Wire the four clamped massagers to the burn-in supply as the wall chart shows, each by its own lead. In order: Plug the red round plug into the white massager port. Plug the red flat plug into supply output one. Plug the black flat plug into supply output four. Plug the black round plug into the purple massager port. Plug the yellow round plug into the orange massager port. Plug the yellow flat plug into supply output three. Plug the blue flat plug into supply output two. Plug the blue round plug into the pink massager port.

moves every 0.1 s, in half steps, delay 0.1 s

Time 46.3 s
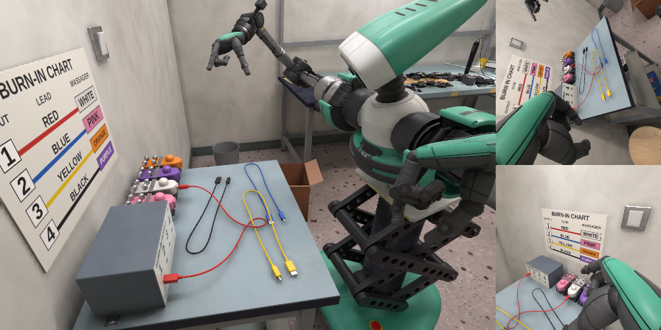C530 R481541457507573432409476465072t515488623i515606624m506544574r490540566l478539559e547563547 L547565314465591477555500417014t515473624i515432626m506456574r490459566l478461560e630580305

R496476501431506492500
R491468510430510489500
R488464519427514486500
R484458526422516483500
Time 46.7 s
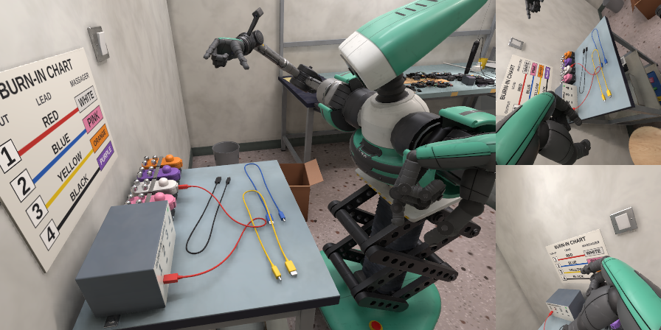C530 R479533457505527404406470486072t515488623i515606624m506544574r490540566l478539559e558572552 L547565314465591477555500417014t515473624i515432626m506456574r490459566l478461560e630580305

R483452530417516477500
R479444529415512470500
R479440523410506465500
R480436511406498459500
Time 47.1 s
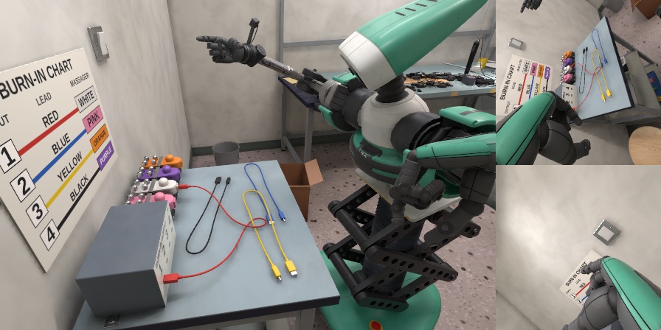C530 R475520463496469405401488508072t515488623i515606624m506544574r490540566l478539559e562575553 L547565314465591477555500417014t515473624i515432626m506456574r490459566l478461560e630580305

R482436497401486455500
R486438483395474452500
R492446472395466452500
R494460465399462453500e433458465
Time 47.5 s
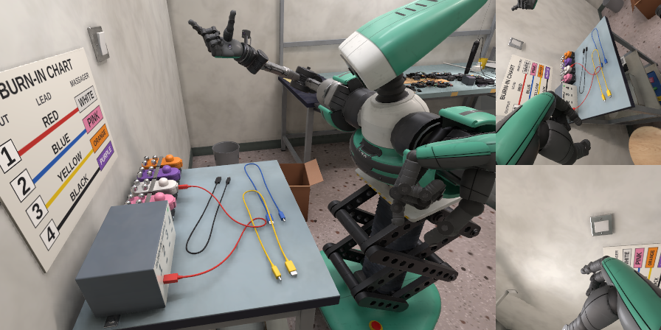C530 R472507463489421439402519494072t515488623i515606624m506544574r490540566l478539559e555572551 L547565314465591477555500417014t515473624i515432626m506456574r490459566l478461560e630580305

R498476460403460456500e434454461
R501490456404458457500e435448453
R497512455407460455500e439452452
R490526455411462456500e443450445
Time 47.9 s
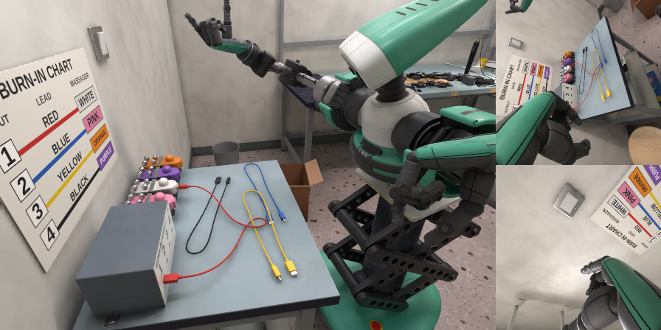C530 R470503456466406501421528445072t515488623i515606624m506544574r490540566l478539559e539561541 L547565314465591477555500417014t515473624i515432626m506456574r490459566l478461560e630580305

R486546456413468455500e448452445
R475564457416474452500e451452439
R467582457420480447500e456454437
R456604458423490443500e458458431
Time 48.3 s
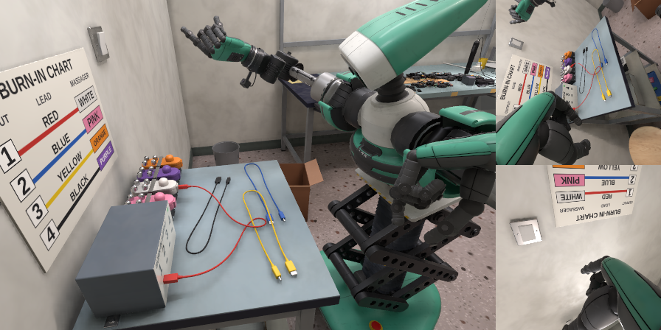C530 R466514449439430537439513422072t515488623i515606624m506544574r490540566l478539559e531554532 L547565314465591477555500417014t515473624i515432626m506456574r490459566l478461560e630580305

R449620460426500440500e462458426
R448634464431510439500e464464420
R457638470436520441500e469468422
R467642478442528443500e473476423
